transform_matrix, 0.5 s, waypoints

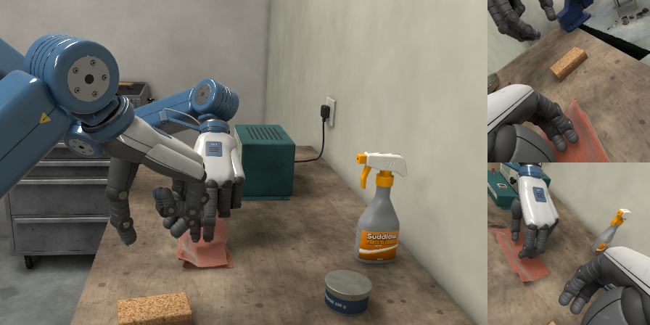R 650 -197 158, -9 11 -99, 81 59 -1, 51, tips 22 30 176, 34 103 178, 9 102 178, -14 57 93, -30 55 85. L 709 70 37, -3 0 -100, -8 100 0, 50, tips 21 -31 177, 34 -102 178, 9 -102 178, -14 -57 94, -30 -55 84. Camera 762 -856 469, 3 95 -30, 100 -2 4
right matrix: -0.582 0.808 -0.091 0.650 0.801 0.589 0.109 -0.197 0.141 -0.010 -0.990 0.158; gripper: 0.051; thumb: 0.022 0.030 0.176; index: 0.034 0.103 0.178; middle: 0.009 0.102 0.178; ring: -0.014 0.057 0.093; little: -0.030 0.055 0.085
left matrix: -0.996 -0.078 -0.032 0.709 -0.078 0.997 -0.005 0.070 0.032 -0.002 -0.999 0.037; gripper: 0.050; thumb: 0.021 -0.031 0.177; index: 0.034 -0.102 0.178; middle: 0.009 -0.102 0.178; ring: -0.014 -0.057 0.094; little: -0.030 -0.055 0.084

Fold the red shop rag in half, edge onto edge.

right matrix: -0.582 0.808 -0.091 0.650 0.801 0.589 0.109 -0.197 0.142 -0.010 -0.990 0.158; index: 0.034 0.102 0.178
left matrix: -0.997 -0.078 -0.026 0.709 -0.078 0.997 -0.005 0.071 0.026 -0.003 -1.000 0.020; middle: 0.009 -0.101 0.177; ring: -0.015 -0.057 0.094
